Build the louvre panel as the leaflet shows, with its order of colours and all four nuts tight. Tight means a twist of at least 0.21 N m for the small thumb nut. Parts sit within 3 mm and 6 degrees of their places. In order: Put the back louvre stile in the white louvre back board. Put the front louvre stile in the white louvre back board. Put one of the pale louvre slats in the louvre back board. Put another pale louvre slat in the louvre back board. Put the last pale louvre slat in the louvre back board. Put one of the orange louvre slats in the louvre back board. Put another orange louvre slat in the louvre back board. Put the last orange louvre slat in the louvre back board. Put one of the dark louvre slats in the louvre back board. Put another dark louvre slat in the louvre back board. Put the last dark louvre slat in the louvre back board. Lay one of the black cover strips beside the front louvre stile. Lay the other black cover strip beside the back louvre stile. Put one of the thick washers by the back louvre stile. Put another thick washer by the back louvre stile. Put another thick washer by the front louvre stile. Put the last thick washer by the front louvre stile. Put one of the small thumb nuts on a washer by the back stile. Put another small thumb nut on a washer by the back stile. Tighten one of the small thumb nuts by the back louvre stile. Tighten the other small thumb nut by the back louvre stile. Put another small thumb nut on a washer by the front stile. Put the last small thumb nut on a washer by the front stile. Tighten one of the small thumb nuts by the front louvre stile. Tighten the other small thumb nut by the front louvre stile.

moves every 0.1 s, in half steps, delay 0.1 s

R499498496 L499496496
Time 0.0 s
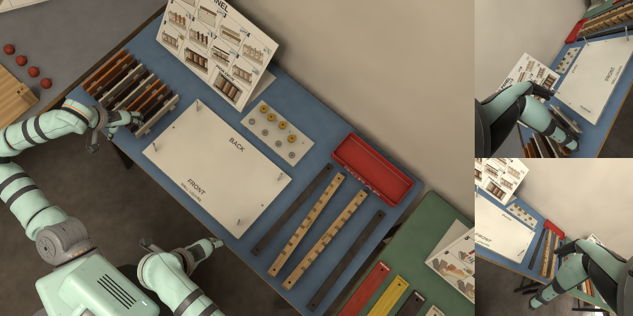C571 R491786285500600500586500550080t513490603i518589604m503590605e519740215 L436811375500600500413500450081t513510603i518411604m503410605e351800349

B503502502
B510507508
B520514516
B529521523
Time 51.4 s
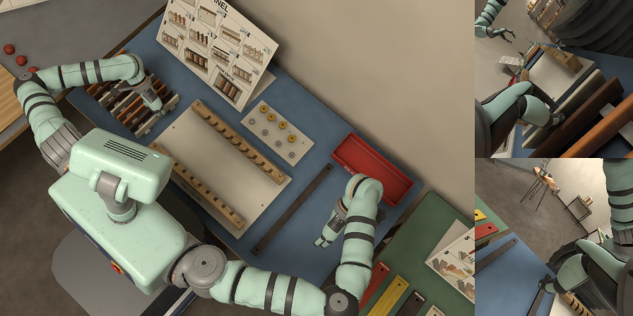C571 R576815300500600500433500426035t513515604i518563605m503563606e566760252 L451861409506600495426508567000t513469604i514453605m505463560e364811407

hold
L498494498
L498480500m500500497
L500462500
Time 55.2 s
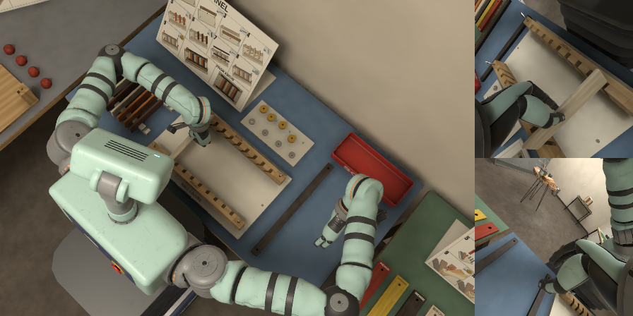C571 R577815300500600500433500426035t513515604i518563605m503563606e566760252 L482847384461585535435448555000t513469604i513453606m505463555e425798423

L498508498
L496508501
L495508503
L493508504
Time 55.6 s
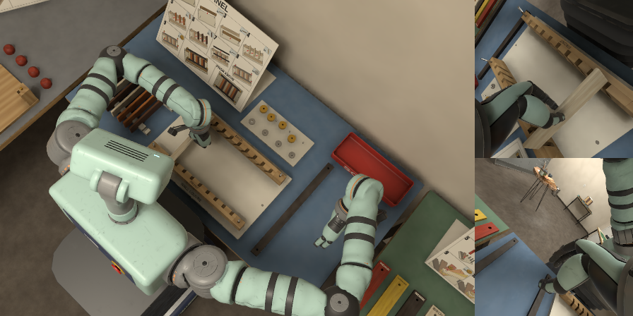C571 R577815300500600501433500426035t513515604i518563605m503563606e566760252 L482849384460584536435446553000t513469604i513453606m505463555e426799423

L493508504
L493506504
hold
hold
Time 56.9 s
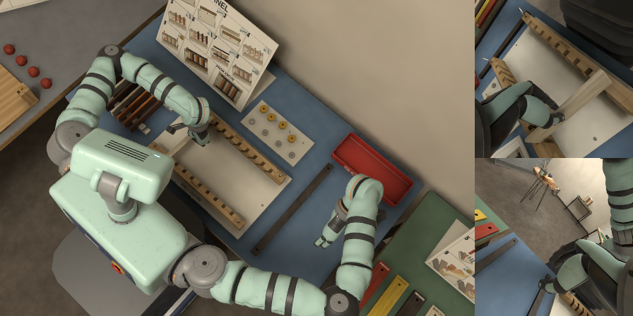C571 R577815300500600501433500426035t513515604i518563605m503563606e566760252 L481848385460584536435446553000t513469604i513453606m505463555e424799423

L501496496511498492500
L503496493511498492500
L501498494511500494500
L500504498
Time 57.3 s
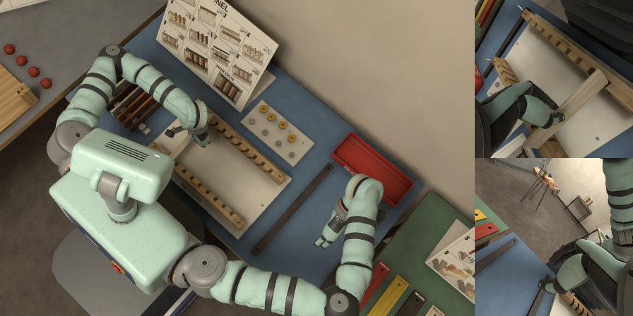C571 R577815300500600500433500426035t513515604i518563605m503563606e566760252 L482848384463584540432446550000t513469604i513453606m505463555e425799423

L498508498
L496510501
L493508504
L491508504
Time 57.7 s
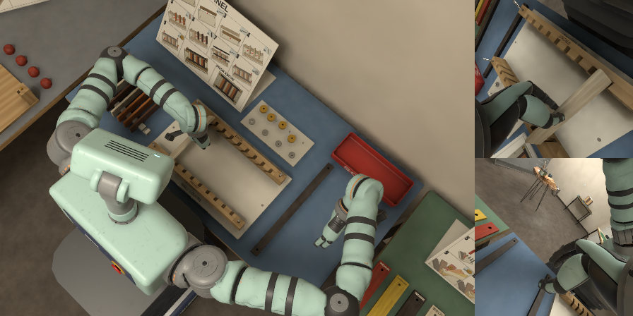C571 R577815300500600500433500426035t513515604i518563605m503563606e566760252 L482850384464583543431446548000t513469604i513453606m505463555e426800423

L493508504
hold
hold
hold
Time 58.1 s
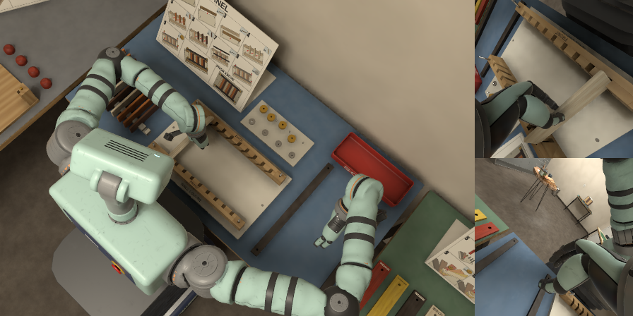C571 R577815300500600500433500426035t513515604i518563605m503563606e566760252 L481852385464583543431446548000t513469604i513453606m505463555e424801423

L493504506500500498500
L489512508498498498500
L486516509496498499500
L486518511495498497500
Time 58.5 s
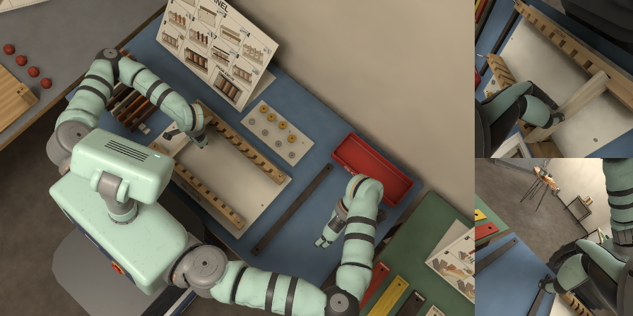C571 R577815300500600501433500426035t513515604i518563605m503563606e566760252 L480854386465584542431447548000t513469604i513453606m505463555e422803423

L486518511
L487514509498500498500t501495499i501505499
L493506504498500498500t500498500i500502500
Lt500501500i500499500
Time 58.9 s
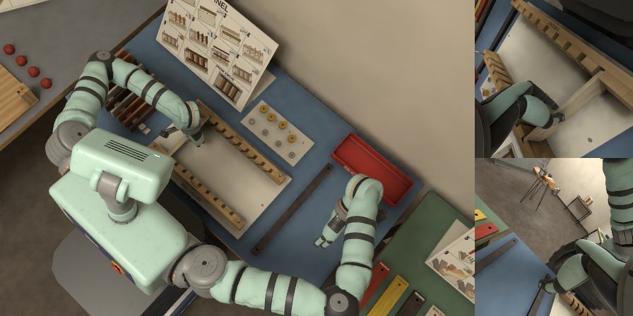C571 R577815300500600500433500426035t513515604i518563605m503563606e566760252 L478858388466585539430449549000t513470604i514453606m505463555e416806423

L498498500t500501500
Lt500502499i500498499
Lt500503500i499497500
Lt500504500i499496500
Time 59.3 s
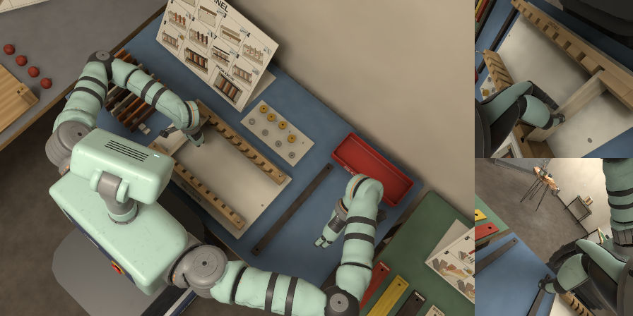C571 R577815300500600500433500426035t513515604i518563605m503563606e566760252 L478858388466585539429449549001t513471604i513451606m505463555e416806423

Lt500502500
Lm500501503
Lm500502503
Lm500500506
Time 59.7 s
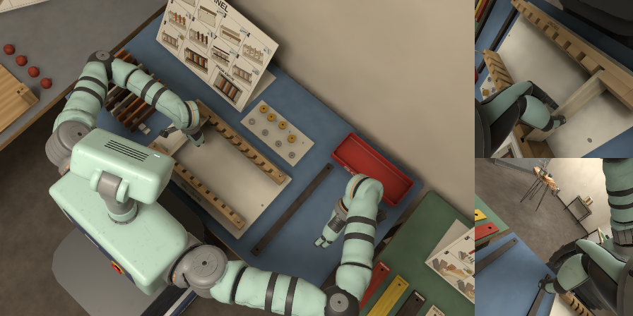C571 R577815300500600500433500426035t513515604i518563605m503563606e566760252 L478858388466585539429449549005t513474604i513448606m505464555e416806423

hold
hold
L503486493
L506474489498500498500m500500501
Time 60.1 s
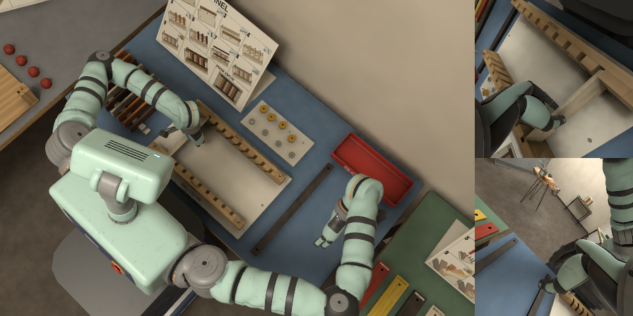C571 R577815300500600500433500426035t513515604i518563605m503563606e566760252 L478858388466585539429449549005t513473604i513447606m505464561e416806423

L504466491487500488500e484498501
L501460496475498479500e449508502
L494456501463496469500e418514498
L489456508455496460500
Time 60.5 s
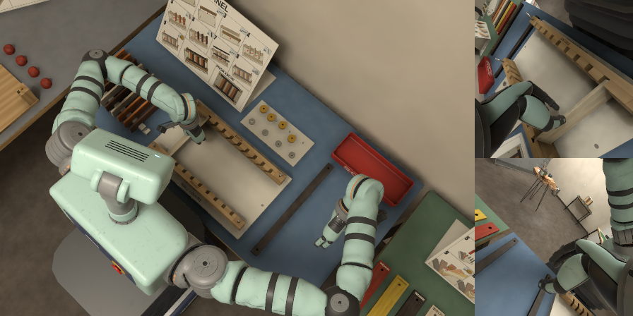C571 R577815300500600501433500426035t513515604i518563605m503563606e566760252 L480850386476593527424465554005t513474604i513447606m506464562e412805423

L479462519462498463500
L465472530472500473500
L448484545483502485500
L432494559493504495500
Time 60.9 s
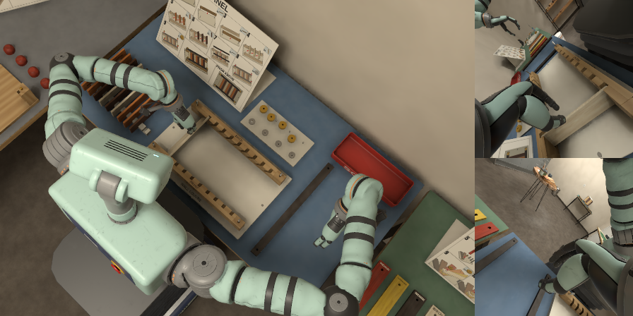C571 R576815300500600501433500426035t513515604i518563605m503563606e566760252 L475843390499600502419498559005t513474604i513447606m506464562e390807420

L425498562498504498500e420466478
L423498565500504500500e428464476
L421500565500506502500e436460476
L421500565500506502500
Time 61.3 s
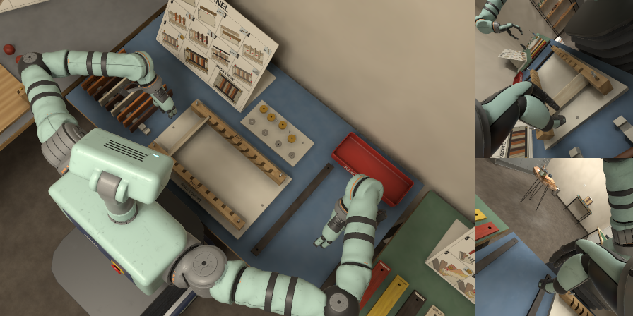C571 R576815300500600501433500426035t513515604i518563605m503563606e566760252 L459843404501600500421501561005t513474604i513447606m506464562e371799415

L421498565500506502500
L421498565500506502500
L421500565500506500500
L425504562500506500500
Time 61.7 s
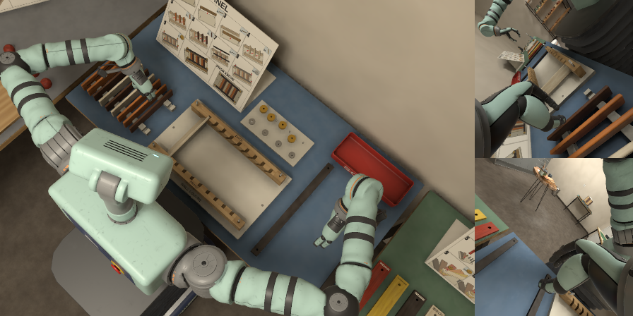C571 R576815300500600500433500426035t513515604i518563605m503563606e566760252 L442843419501600500424501565005t513474604i513447606m506464562e360789410

L437524552498504498500
L452544536495504495500
L471544520494502493500
L489534506495500495500
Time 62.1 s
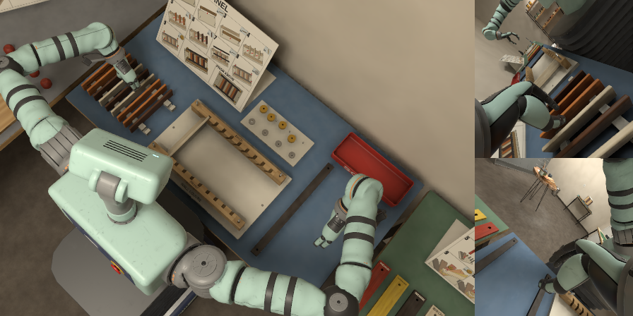C571 R576815300500600500433500426035t513515604i518563605m503563606e566760252 L430848428504600497426505567005t513474604i513447606m506464562e356789407

L496518501
hold
L499498496
hold
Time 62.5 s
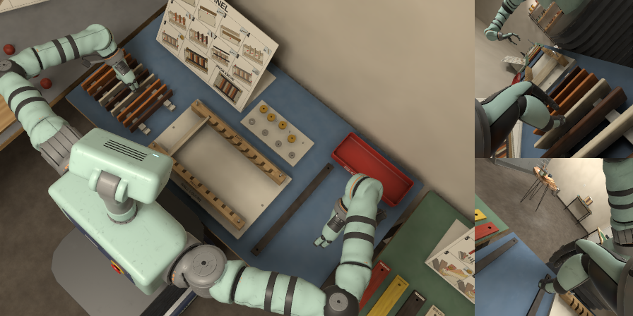C571 R576815300500600500433500426035t513515604i518563605m503563606e566760252 L429853429506600494426508567005t513474604i513447606m506464562e356794406

hold
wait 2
L502496498
hold
hold
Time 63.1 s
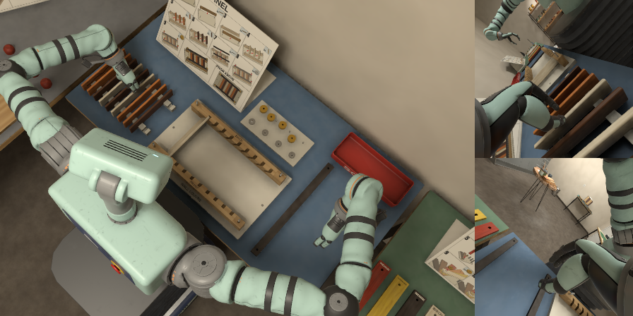C571 R576815300500600500433500426035t513515604i518563605m503563606e566760252 L429853429506600495426508567005t513474604i513447606m506464562e356794406

hold
L500508498
L499518496
L500520498
L498522498
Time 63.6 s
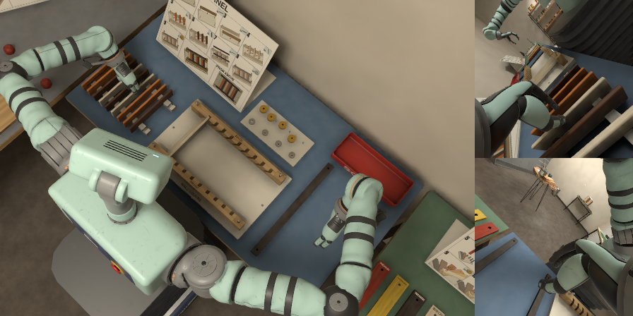C571 R576815300500600500433500426035t513515604i518563605m503563606e566760252 L429855429506600495426508567005t513474604i513447606m506464562e356796406

L498520498
L500516498
L500508498
hold
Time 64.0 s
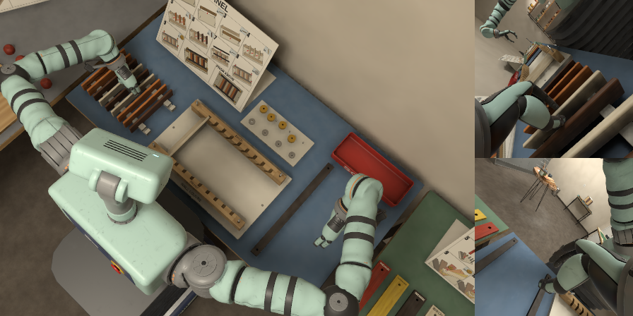C571 R576815300500600500433500426035t513515604i518563605m503563606e566760252 L429860429506600494426508567005t513474604i513447606m506464562e357799406

hold
Lt500498500i501505499
Lt500496500i501507499
hold
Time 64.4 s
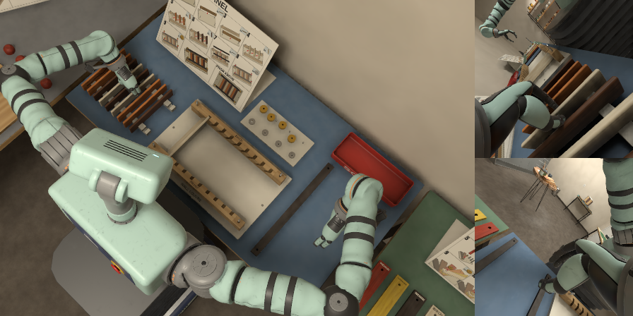C571 R576815300500600500433500426035t513515604i518563605m503563606e566760252 L429861429506600495426508567004t513473604i513449606m506464562e357799406

Lt500496500i500505500
Lt500499500i500501500
Lt501495498i501505498m500500499
Lm500500497
Lt500493498i501507498
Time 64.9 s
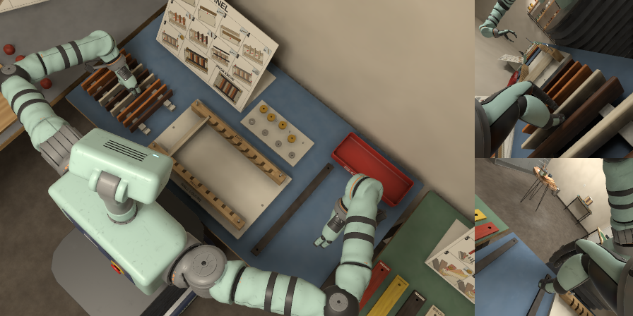C571 R576815300500600500433500426035t513515604i518563605m503563606e566760252 L429861429506600495426508567000t513471604i514453605m506464562e357799406

Lm500500497
Lm500500497
hold
L500494498m500500498
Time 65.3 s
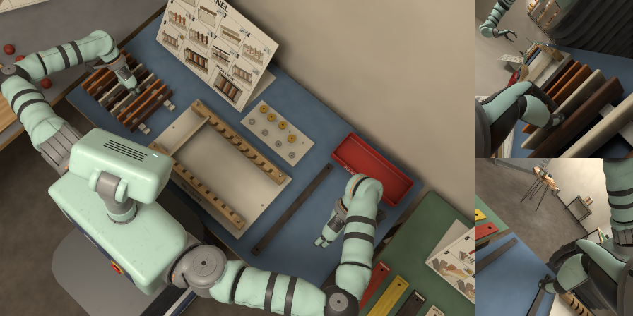C571 R576815300500600500433500426035t513515604i518563605m503563606e566760252 L429861429506600495426508567000t513470604i514454606m506464558e357799406

L500482498
L500462498
L498436498m500499498
L499412496
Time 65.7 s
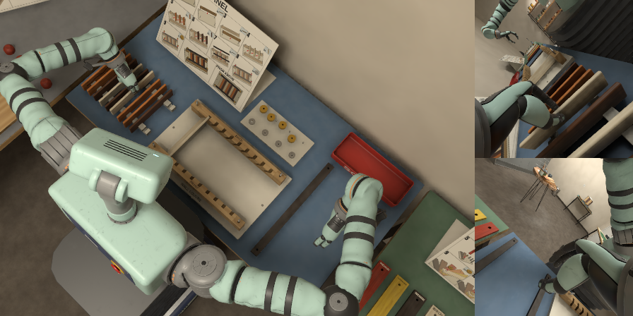C571 R576815300500600500433500426035t513515604i518563605m503563606e566760252 L429855429506600495426508567000t512470604i514454606m506464556e356797406

L503402493
L510406488500502502500
L532430469505502505500
L555460450508500509500
